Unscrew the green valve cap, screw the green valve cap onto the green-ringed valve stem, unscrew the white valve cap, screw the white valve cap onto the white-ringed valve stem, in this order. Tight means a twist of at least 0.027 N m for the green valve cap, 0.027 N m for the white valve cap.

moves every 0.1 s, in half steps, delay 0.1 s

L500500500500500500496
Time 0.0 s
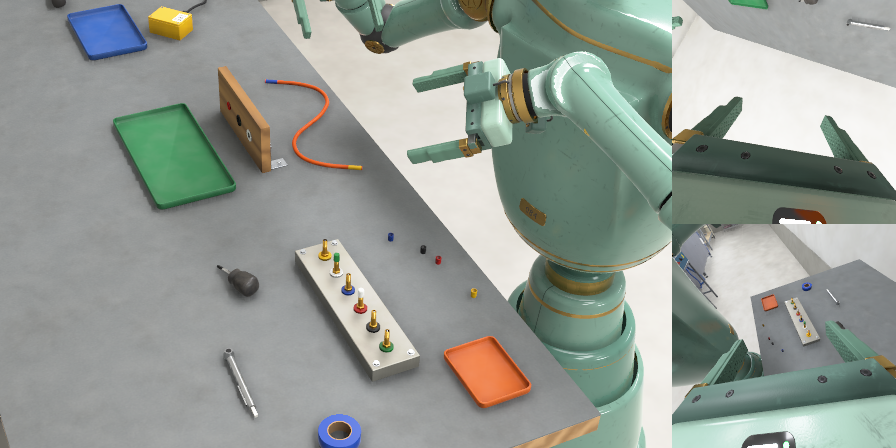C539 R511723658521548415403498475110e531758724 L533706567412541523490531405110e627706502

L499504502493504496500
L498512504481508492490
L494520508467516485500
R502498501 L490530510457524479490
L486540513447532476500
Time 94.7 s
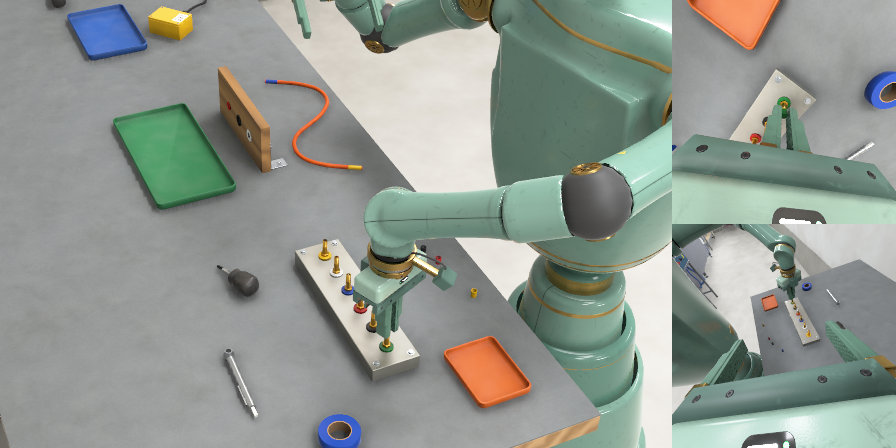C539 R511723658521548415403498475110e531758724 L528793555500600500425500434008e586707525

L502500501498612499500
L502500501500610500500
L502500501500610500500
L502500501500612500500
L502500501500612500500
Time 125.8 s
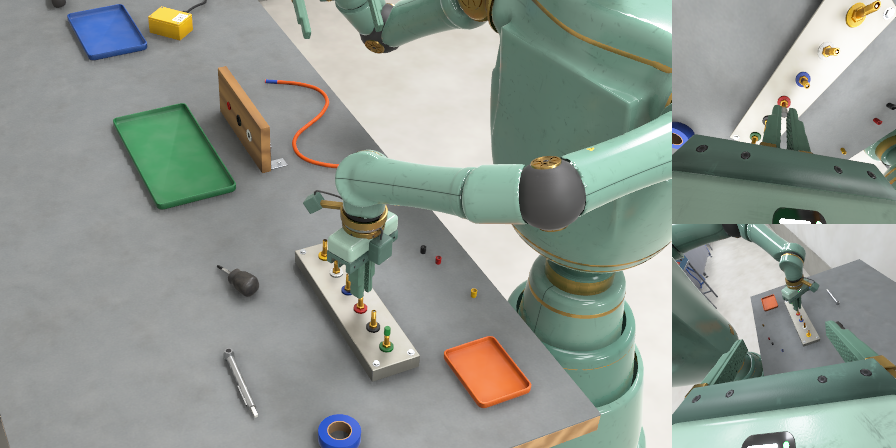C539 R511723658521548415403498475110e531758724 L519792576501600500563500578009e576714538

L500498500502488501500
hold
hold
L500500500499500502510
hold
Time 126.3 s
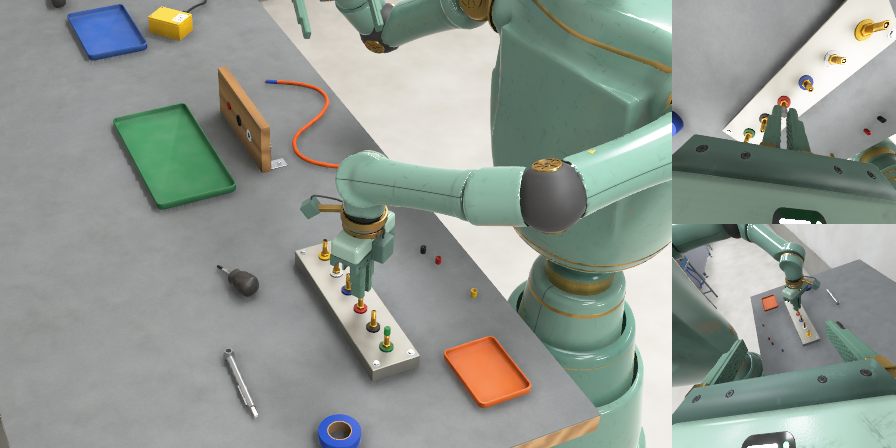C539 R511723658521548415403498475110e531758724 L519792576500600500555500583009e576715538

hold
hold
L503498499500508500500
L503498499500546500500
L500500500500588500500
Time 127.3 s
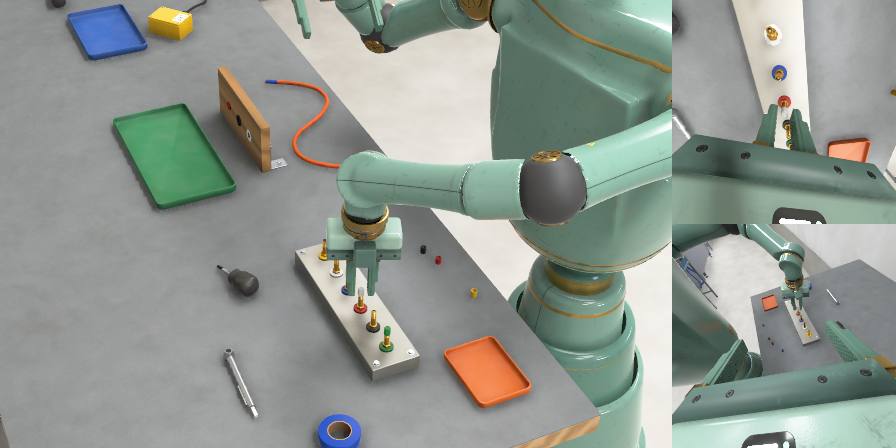C539 R511723658521548415403498475110e531758724 L519792576500600500600500492019e576712538

L500498500499610502500
L500498500500610500500
L500500500500610500500
L500500500500610500500
L502498501500612500500
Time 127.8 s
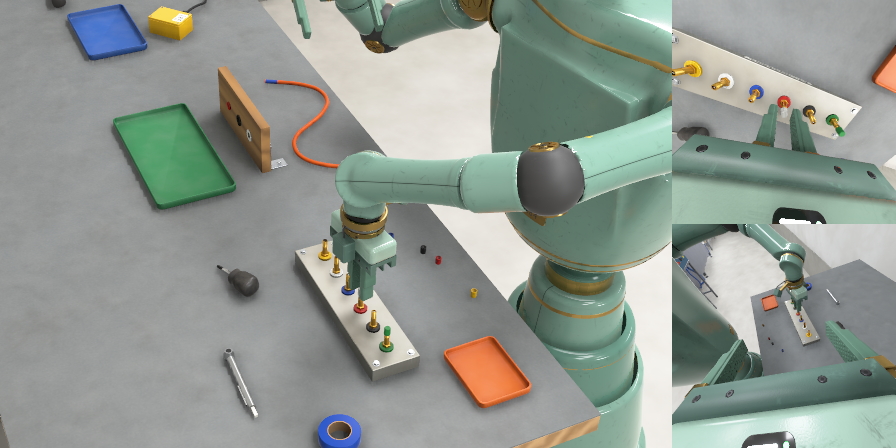C539 R511723658521548415403498475110e531758724 L519792576501600500544500410019e575710540

L502498501499610502500
L502500501502610501500
L500500500500610500500
L500500500500610500500
L502498501500610500500
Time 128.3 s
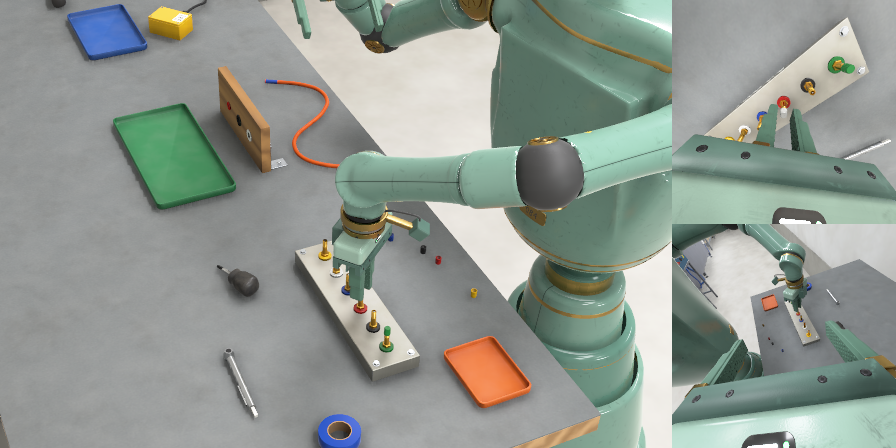C539 R511723658521548415403499475110e531758724 L519792576500600500445500416019e574708540

L500498500499610502500
L500500500499610502500
L500500500500610500500
L500498500500610500500
L501498498500610500500
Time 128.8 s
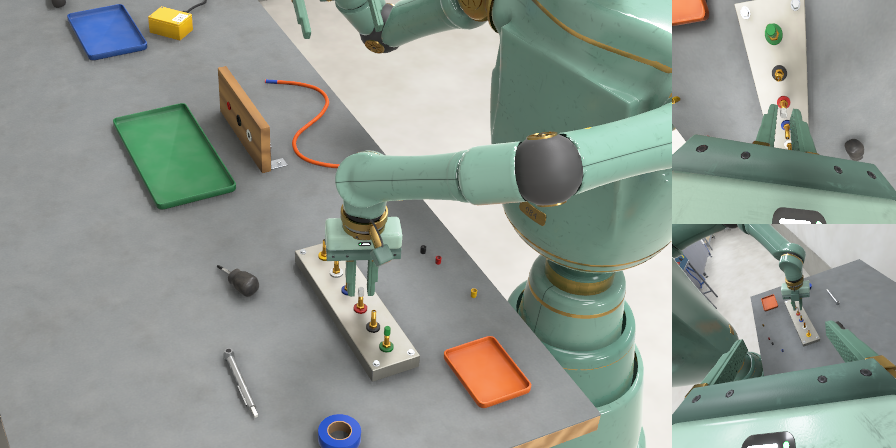C539 R511723658521548415403498475110e531758724 L519792576500600500400500505019e574707541

L503500499500610500500
L502500501500610500500
L502500501500610500500
L500500500500604500500
L500498500500578500500
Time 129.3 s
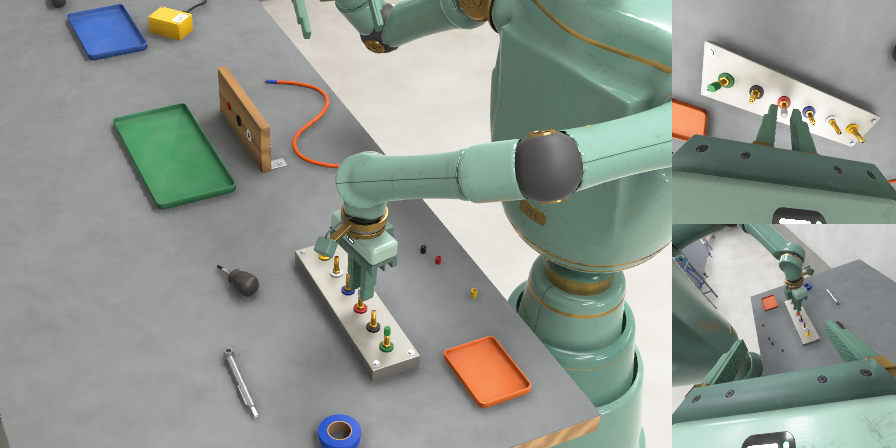C539 R511723658521548415403498475110e531758724 L519792576500600500453500588019e574706541

L500498500499546502500
L502500501499520502500
L501500498500506500500
hold
L500498500
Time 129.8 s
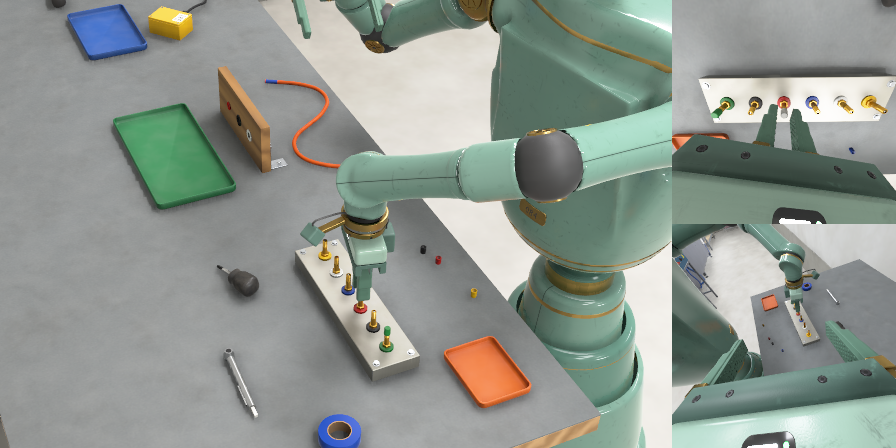C539 R511723658521548415403498475110e531758724 L519792576500600500482500598019e574705541

L502498501500500500489
hold
hold
hold
L500500500500492500497
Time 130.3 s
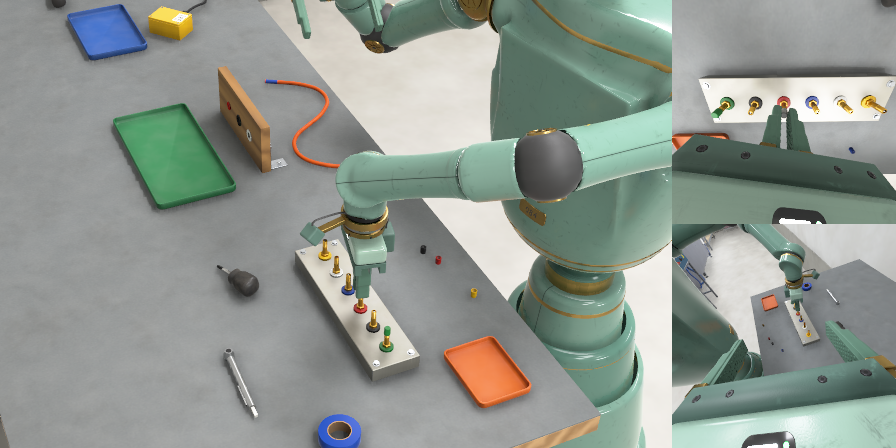C539 R511723658521548415403499475110e531758724 L519792576500600500482500598009e574705541

L500500500500454500500
L500500500500412500500
L500500500500392500500
L500500500501388498500
L500500500501390498500
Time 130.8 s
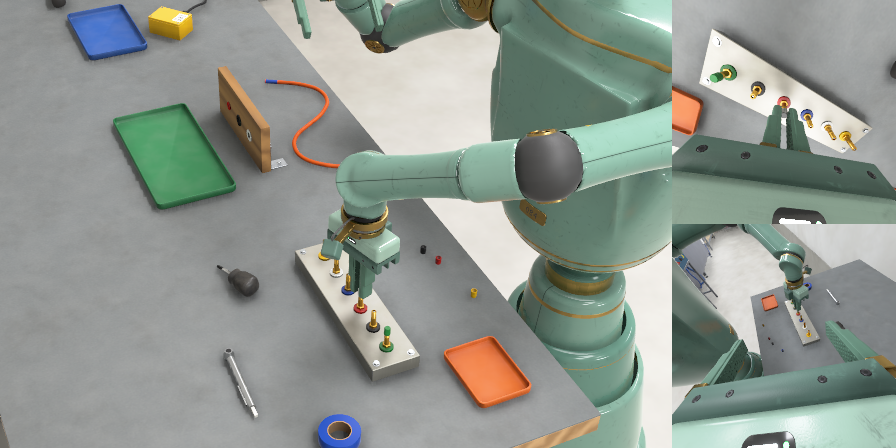C539 R511723658521548415403498475110e531758724 L519792576500600500426500567009e574706541

L500500500500390500500
L500500500499390502500
L500500500500390500500
L500500500502388501500
L500500500502388501500
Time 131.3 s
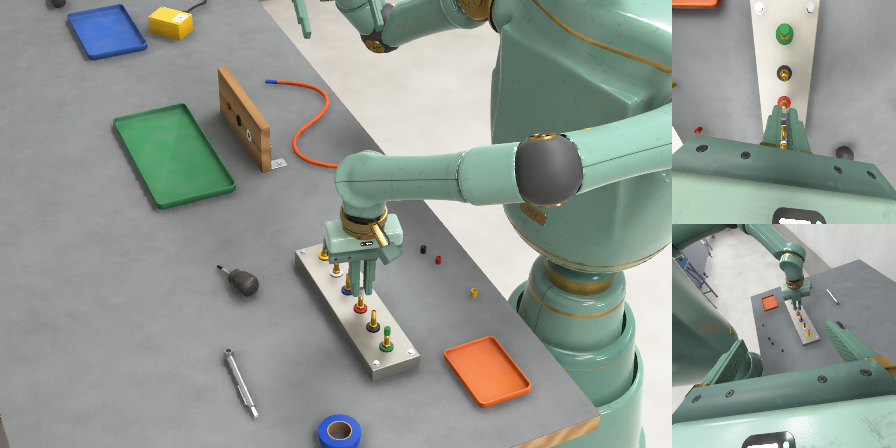C539 R511723658521548415403498475110e531758724 L519792576501600500404501471009e574707541

L500500500500390500500
L500500500500390500500
L500500500500390500500
L500500500500390500500
L500500500500390500500
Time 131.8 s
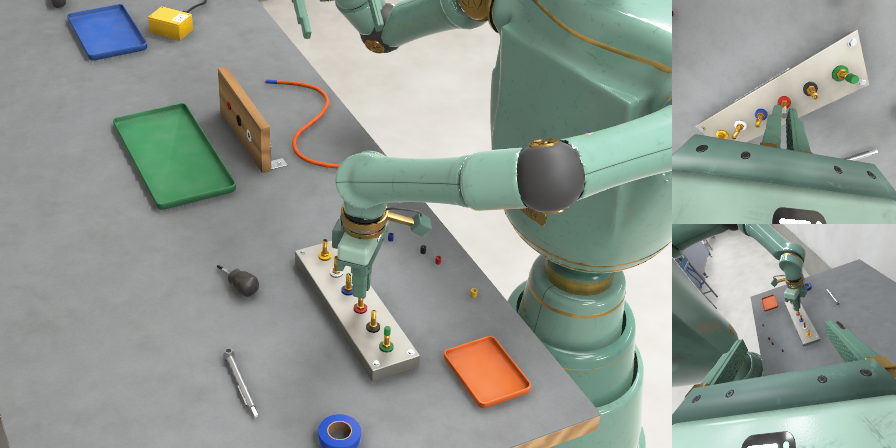C539 R511723658521548415403498475110e531758724 L519792576500600501477501403009e575708540

L500500500500390500500
L501498498500388500500
L501498498498388499500
L501498498501390498500
L501500498500390500500e500502500
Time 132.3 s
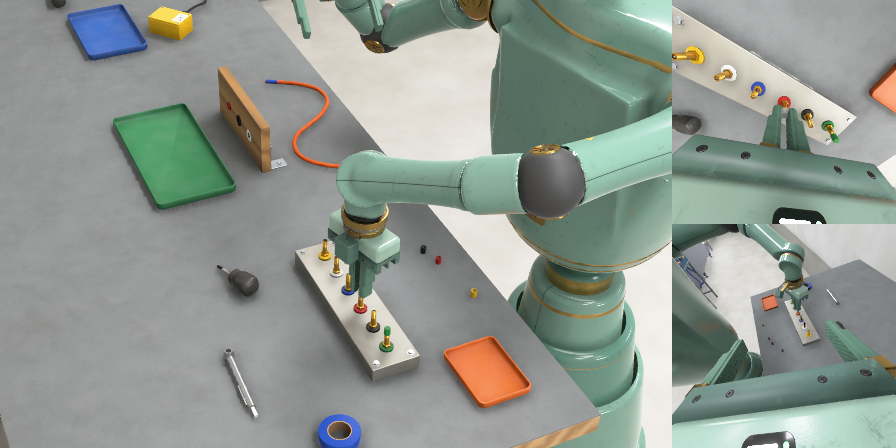C539 R511723658521548415403499475110e531758724 L519792576500600500573500431009e575710539

L501500498500390500500
L501500498501390498500
L501500498501388498500
L501500498498388499500
L501500498498390499500
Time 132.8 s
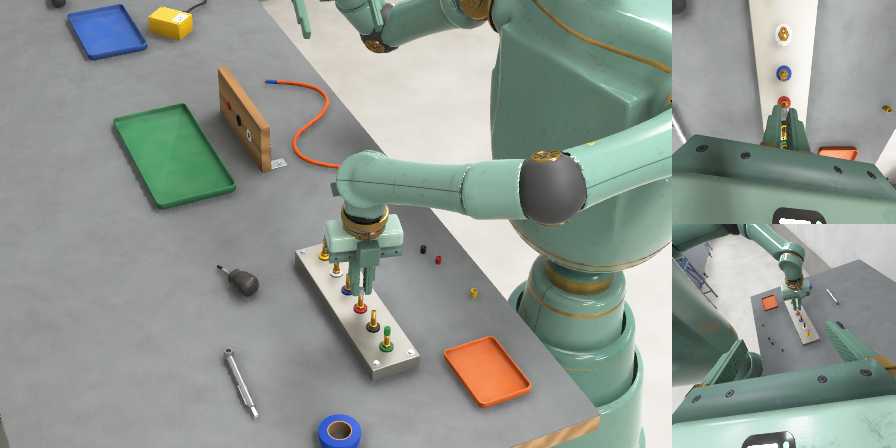C539 R511723658521548415403498475110e531758724 L519792576500600500596500528009e576712538

L501500498501396498500
L501500498501422498500
L501500498500454500500
L501500498500480500500
L501500498500494500500
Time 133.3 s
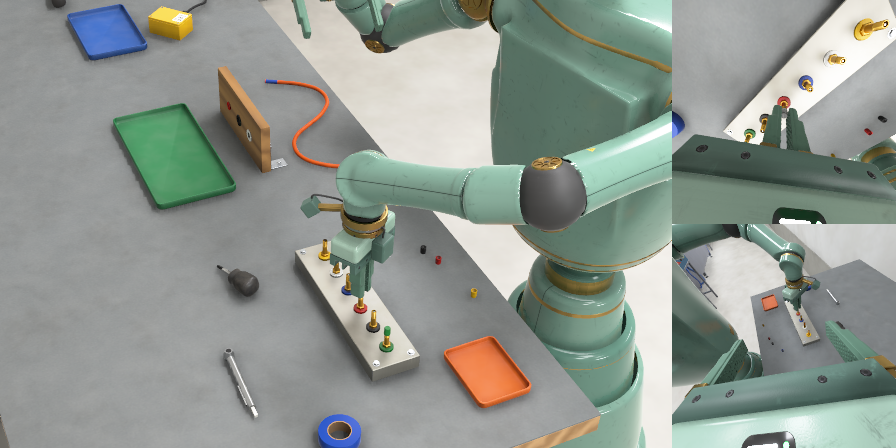C539 R511723658521548415403498475110e531758724 L519792576500600500555500584009e576714538

hold
hold
L501500498500502500510
hold
L501500498
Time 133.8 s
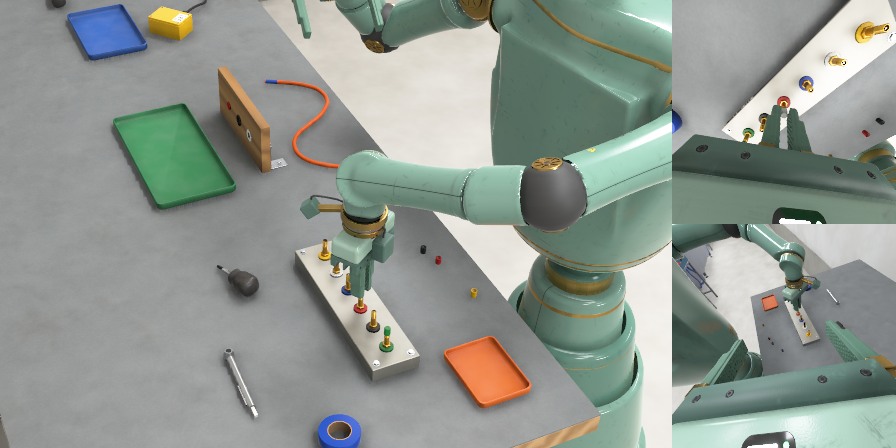C539 R511723658521548415403498475110e531758724 L519792576500600500554500584019e576715538

hold
L502498501500508500500
L502498501500546500500
L502498501499588502500
L501500503499608502500
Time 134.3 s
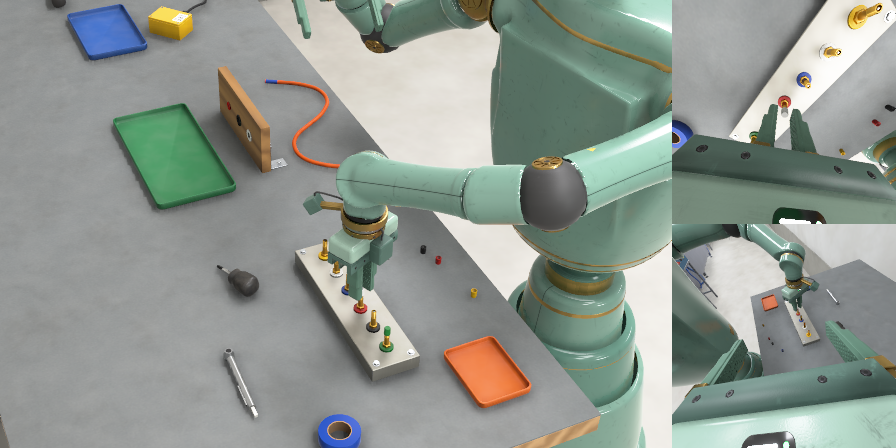C539 R511723658521548415403498475110e531758724 L519792576500600500572500569019e576714538

L500500500499612502500
L500498500500610500500
L500498500498610499500
L500498500499612502500
L501498503499612502500
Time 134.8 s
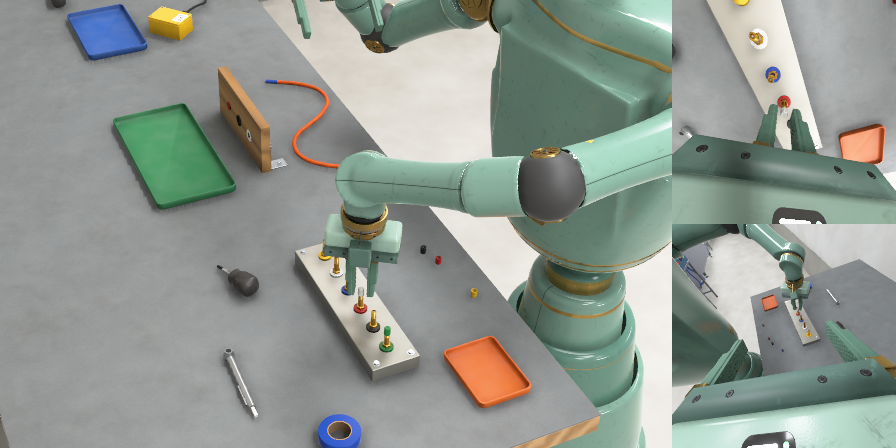C539 R511723658521548415403499475110e531758724 L519792576500600500596500473019e575711539

L502500501500610500500
L500500500500610500500
L500498500500610500500
L501498498499612502500
L503500499499612502500
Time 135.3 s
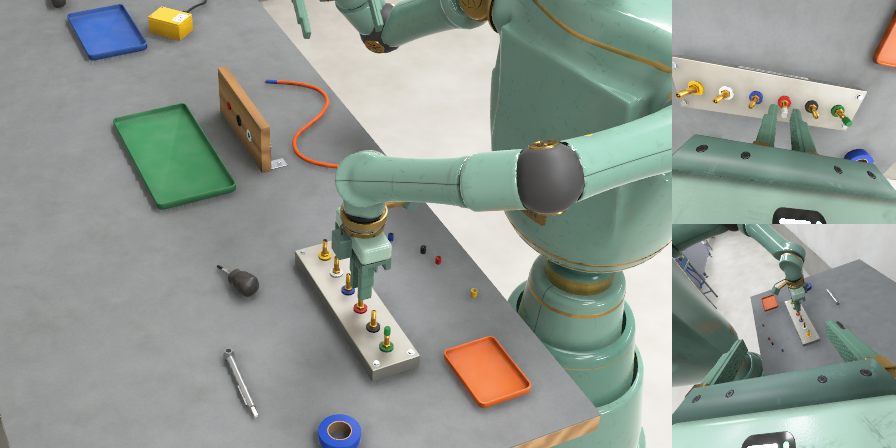C539 R511723658521548415403499475110e531758724 L519792576500600500525500403019e575709540

L502500501500612500500
L500498500500610500500
L500498500500610500500
L502500501500610500500
L500500500499612502500
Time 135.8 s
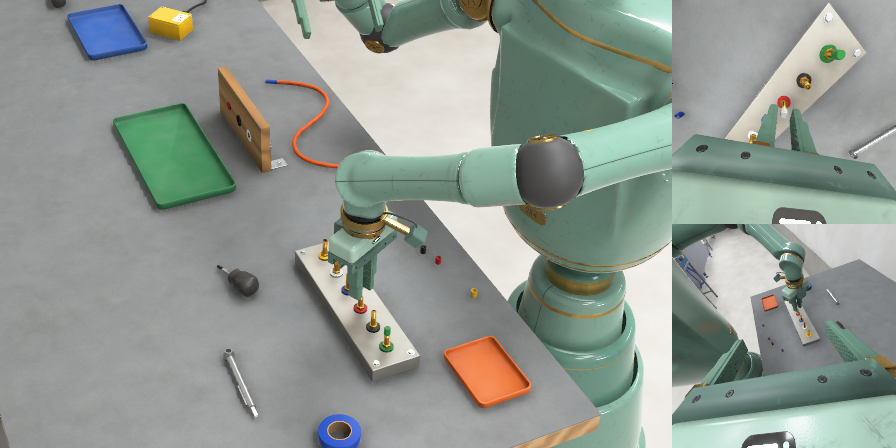C539 R511723658521548415403498475110e531758724 L519792576501600500429501430019e574707541

L500498500499612502500
L502498501500610500500
L502500501500610500500
L501500498500610500500
L501500498500612500500
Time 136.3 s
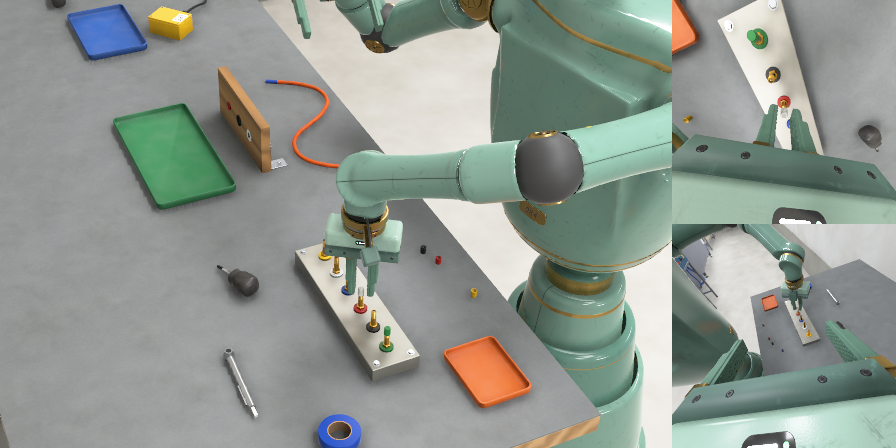C539 R511723658521548415403498475110e531758724 L519792576500600500404500526019e574706541

L500498500500612500500
L502498501500610500500
L502498501499604502500
L500500500499578502500
L501500498498546499500
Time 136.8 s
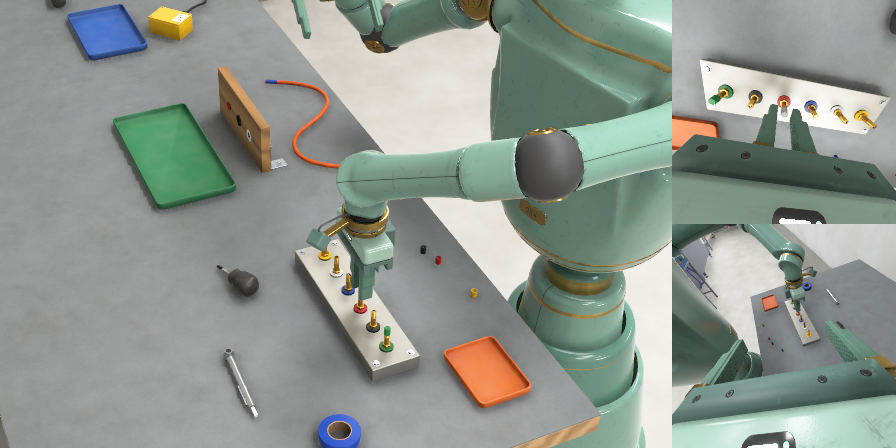C539 R511723658521548415403498475110e531758724 L519792576500600500470500595019e574705541

L500500500498520499500
L500498500500506500500
hold
hold
L500500500500500500489
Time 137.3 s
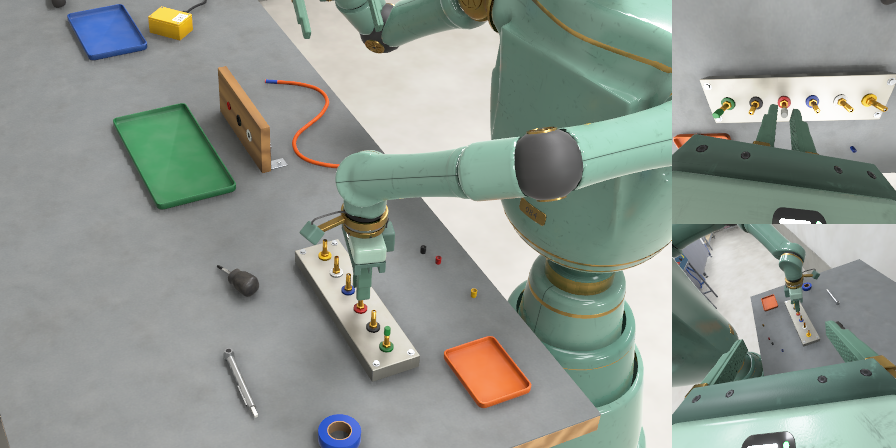C539 R511723658521548415403498475110e531758724 L519792576500600500484500599019e574705542

hold
hold
hold
L502500501500492500500
L502500501500454500500
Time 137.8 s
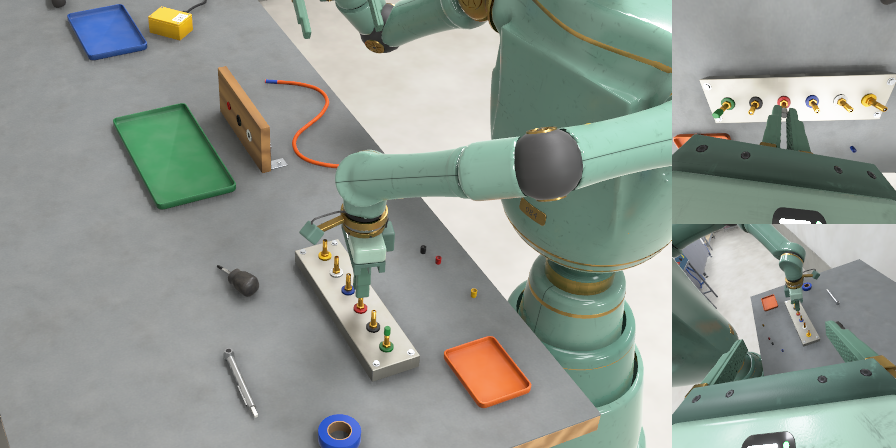C539 R511723658521548415403498475110e531758724 L519792576500600500483500599009e574705542

L500500500500412500500
L500500500500392500500
L500500500500390500500
L500500500502390501500
L500500500502388501500
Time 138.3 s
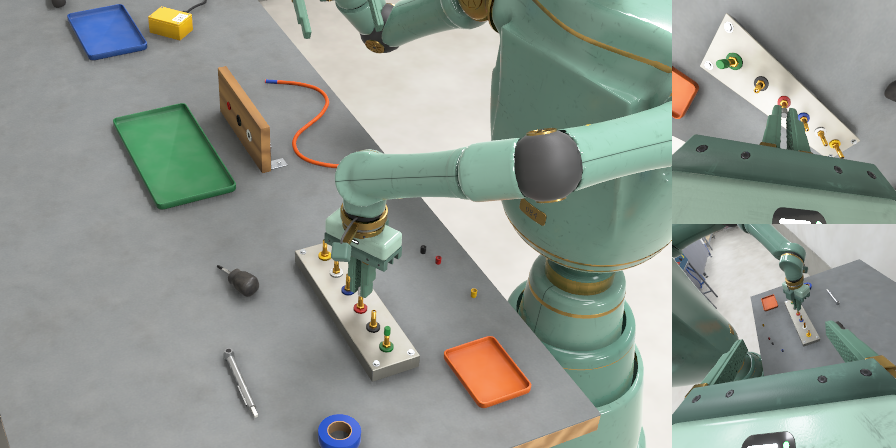C539 R511723658521548415403498475110e531758724 L519792576501600499415501553009e574706542

L500500500500388500500
L500498500500390500500
L500498500500390500500
L500498500500390500500
L500498500500390500500
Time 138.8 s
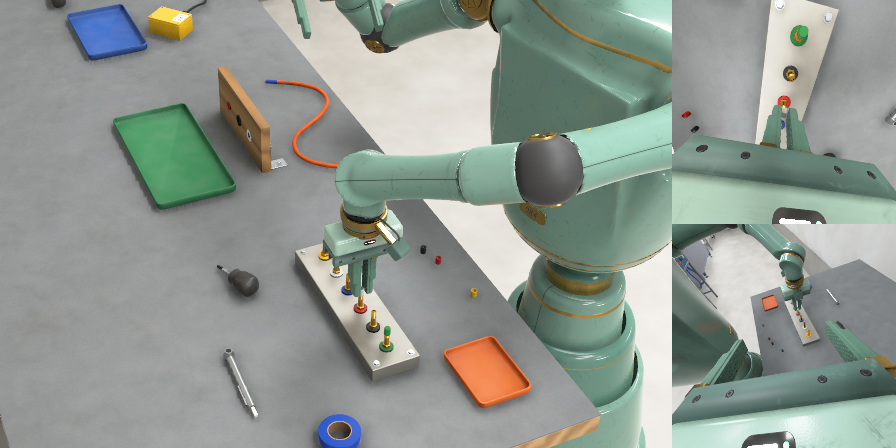C539 R511723658521548415403499475110e531758724 L519792576501600500412501453009e574707541

L500498500500388500500
L500498500500390500500
L499498502500390500500
L499498502500390500500
L499498502500390500500
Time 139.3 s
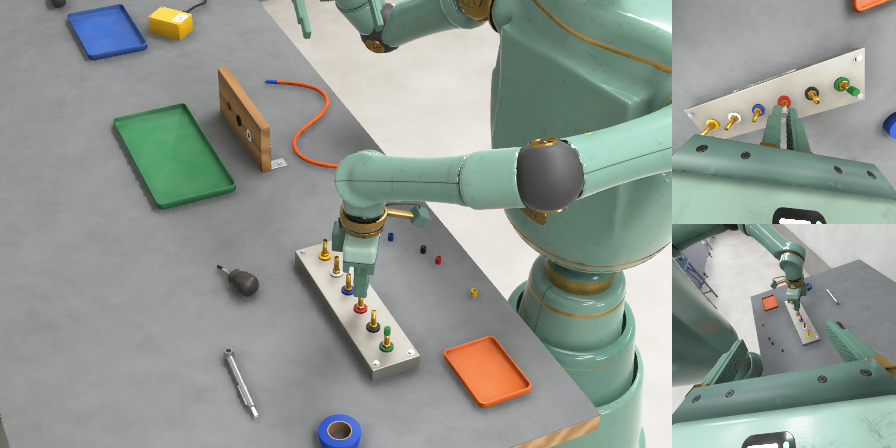C539 R511723658521548415403498475110e531758724 L519792576501600500496500400009e574708540

L500498500499390502500
L499498502500388500500
L499498502500388500500
L499498502500390500500e500502500
L499498502502390501500
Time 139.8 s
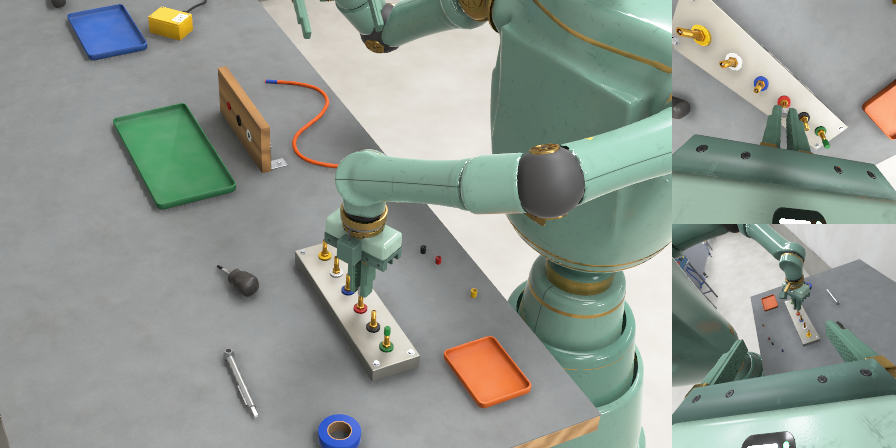C539 R511723657521548415403498475110e531758724 L519792576501600500585499447009e575710539

L499498502502390501500
L499498502500390500500
L499498502500390500500
L499498502500390500500
L499498502502396501500
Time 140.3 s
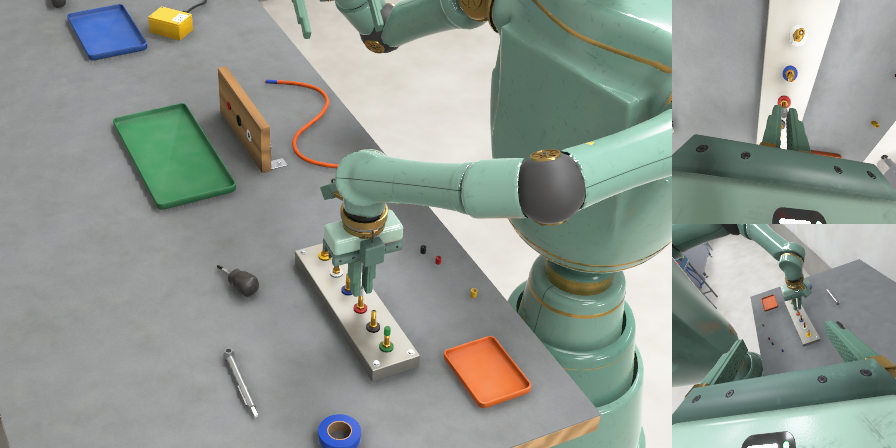C539 R511723658521548415403498475110e531758724 L519792576500600499589500546009e575712539

L499498502502422501500
L499498502500454500500
L499498502500478500500
hold
hold
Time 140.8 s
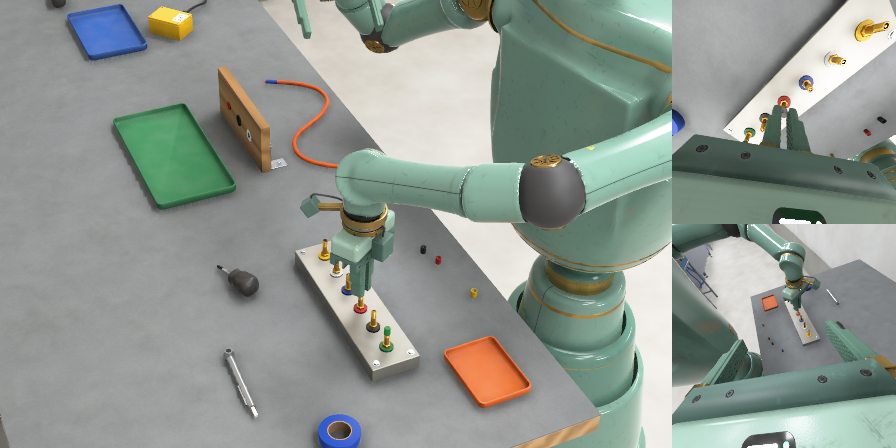C539 R511723658521548415403498475110e531758724 L519792576500600499554500584009e575714538

L500500500502502501510
hold
L502500501
hold
L502498501500508500500
L500498500500546500500
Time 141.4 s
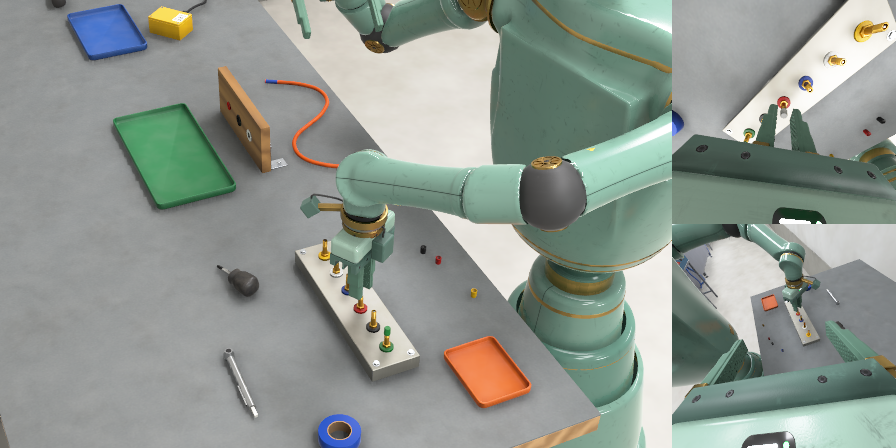C539 R511723658521548415403498475110e531758724 L519792576500600500555500584019e576714538

L500500500500588500500
L500500500499608502500
L502498501499610502500
L502498501500612500500
L500500500500612500500
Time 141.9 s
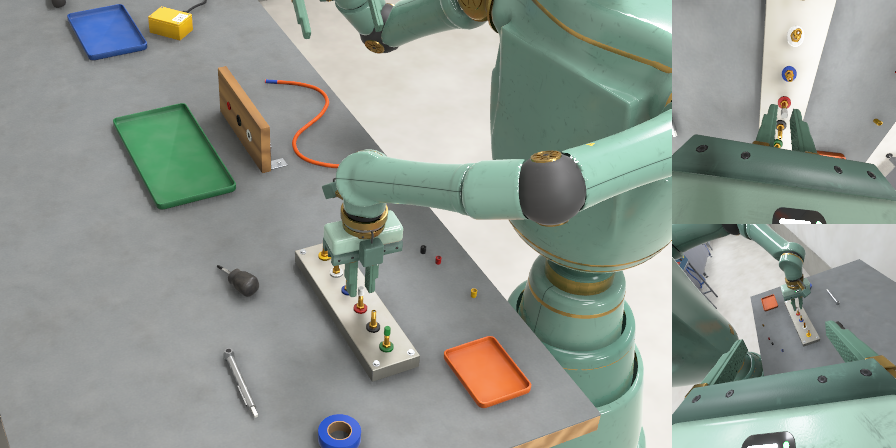C539 R511723658521548415403498475110e531758724 L519792576500600500597500523019e575712538

L500500500499610502500
L500498500499610502500
L500498500499612502500
L502500501500610500500
L503500499500610500500
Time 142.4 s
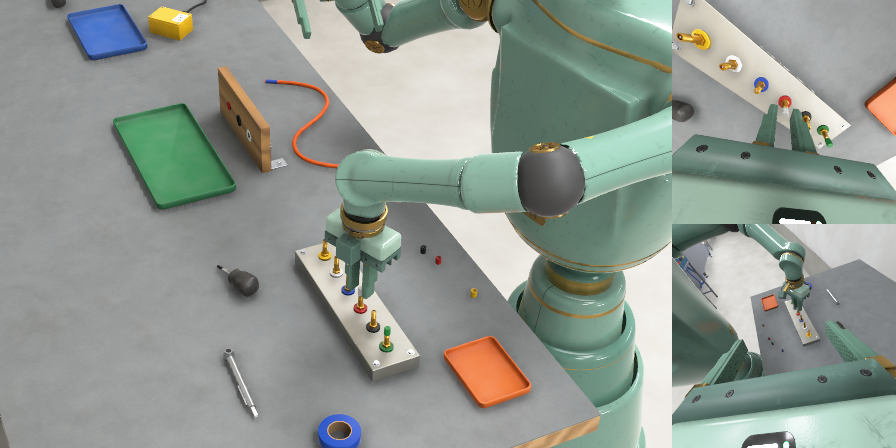C539 R511723658521548415403498475110e531758724 L518792576500600500569500427019e575710539

L501500498499612502500
L500498500499612502500
L502498501500610500500
L500500500500610500500
L500500500500612500500
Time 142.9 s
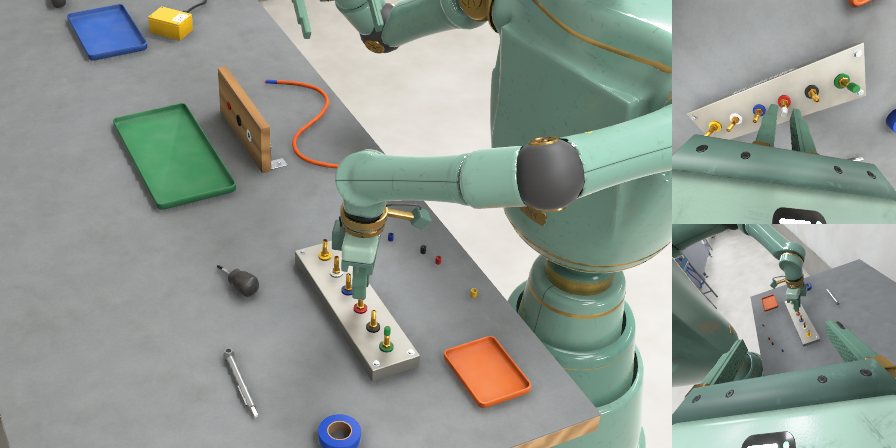C539 R511723658521548415403498475110e531758724 L519792576500600500472500404019e574708540

L500500500499612502500
L502498501499610502500
L502498501500610500500
L500500500500612500500
L501500498500612500500
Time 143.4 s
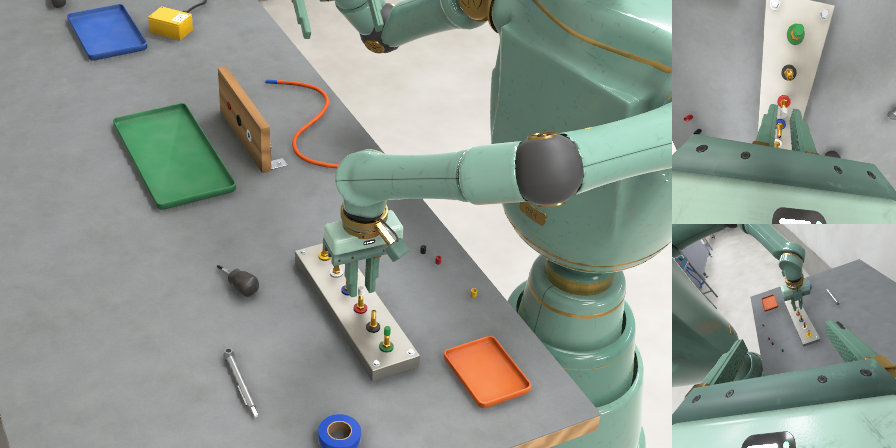C539 R511723658521548415403498475110e531758724 L519792576500600500403500476019e574706541

L503500499500610500500
L502500501500610500500
L500498500499612502500
L500498500499610502500
L503500499500604500500
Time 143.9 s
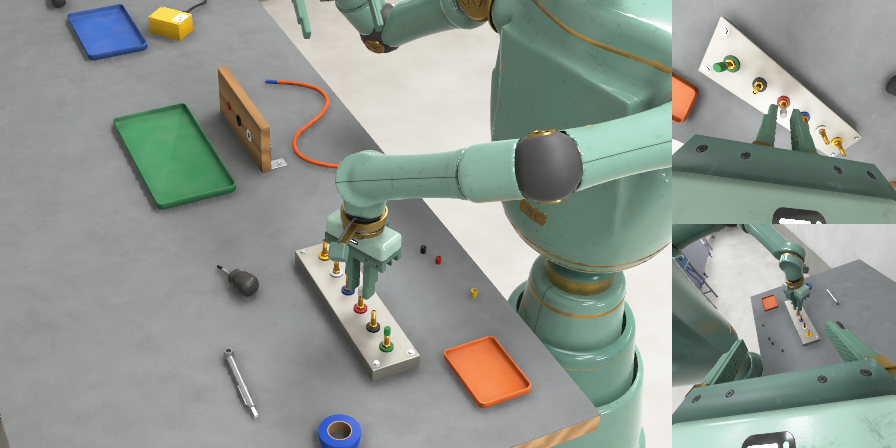C539 R511723658521548415403498475110e531758724 L519792576500600500431500572019e574706541

L500500500500578500500
L500498500500546500500
L500498500498522499500
hold
L500500500500500500500
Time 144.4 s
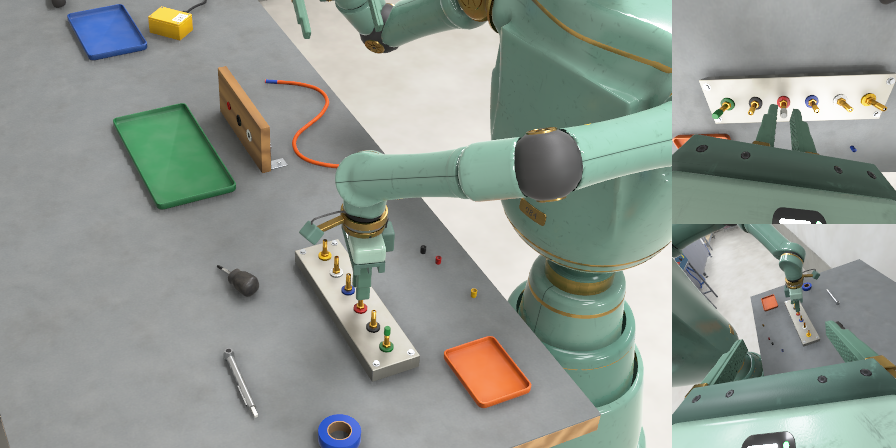C539 R511723658521548415403498475110e531758724 L519792576500600500485500599019e574705542

hold
L503498499500500500489
hold
hold
hold
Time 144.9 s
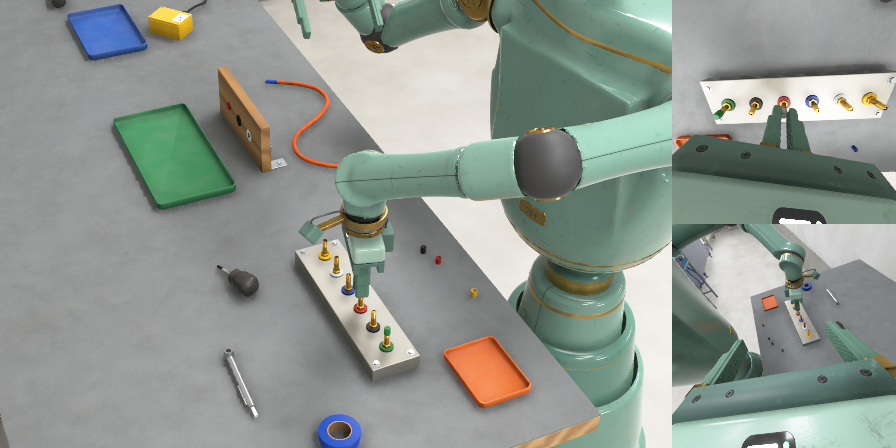C539 R511723658521548415403499475110e531758724 L519792576501600500486500599009e574705542

L502500501500492500497
L502500501500452500506
L502500501500412500500
L502500501502394501500
L502500501502390501500
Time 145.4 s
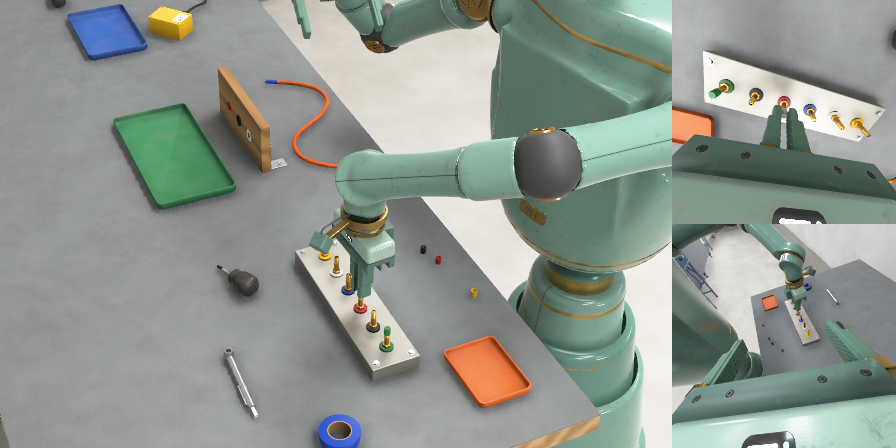C539 R511723658521548415403498475110e531758724 L519792576500600499444501583009e574705542

L500500500501390498500
L500500500501388498500
L500500500500388500500
L500500500501390503500
L500500500502390501500
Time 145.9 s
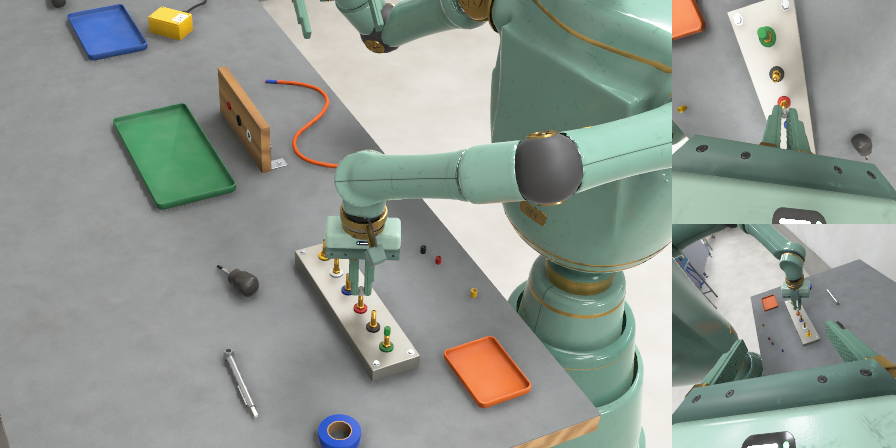C539 R511723658521548415403498475110e531758724 L519792576501600500400501494009e574706541

L499500502500390500500
L499500502500388500500
L499500502500390500500
L499498502500390500500
L499500502500388500500
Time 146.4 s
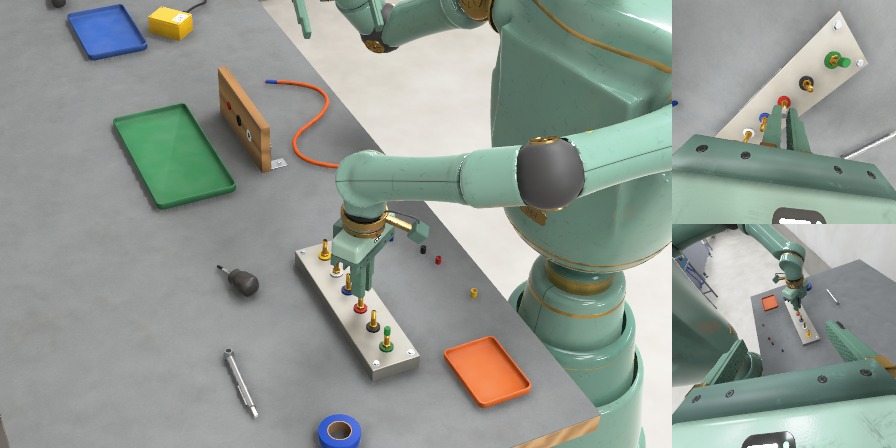C539 R511723658521548415403498475110e531758724 L519792576501600500455501411009e574708540

L500500500500388500500
L500500500500390500500e500500500
L498498499500390500500
L498498499500390500500
L498498499500388500500
